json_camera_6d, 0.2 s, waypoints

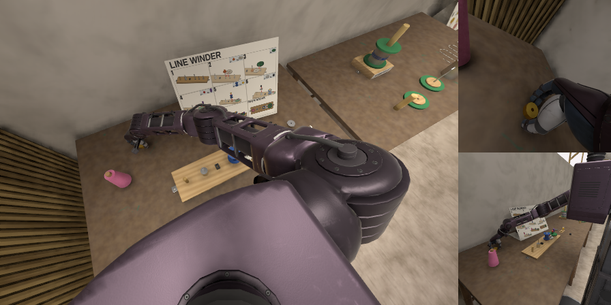R -380 -33 690, 0 41 91, -95 -28 12, 36, tips 13 15 105, 20 64 106, 5 64 105, -8 34 56, -18 33 50. Base. Head -30 66. Camera 629, 0 -41 -91
{"arm": {"position": [-0.380, -0.033, 0.690], "rotation": [-0.308, 0.869, -0.387, -0.951, -0.282, 0.125], "gripper": 0.036, "thumb": [0.013, 0.015, 0.105], "index": [0.020, 0.064, 0.106], "middle": [0.005, 0.064, 0.105], "ring": [-0.008, 0.034, 0.056], "little": [-0.018, 0.033, 0.050]}, "base": [0.000, 0.000, 0.000], "head": [-0.524, 1.149]}

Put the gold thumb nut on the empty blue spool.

{"arm": {"position": [-0.379, -0.034, 0.690], "rotation": [-0.308, 0.869, -0.386, -0.951, -0.281, 0.125], "gripper": 0.038, "thumb": [0.013, 0.014, 0.105], "index": [0.020, 0.064, 0.106], "middle": [0.005, 0.064, 0.105], "ring": [-0.008, 0.034, 0.056], "little": [-0.017, 0.033, 0.050]}, "base": [0.000, 0.000, 0.000], "head": [-0.523, 1.149]}
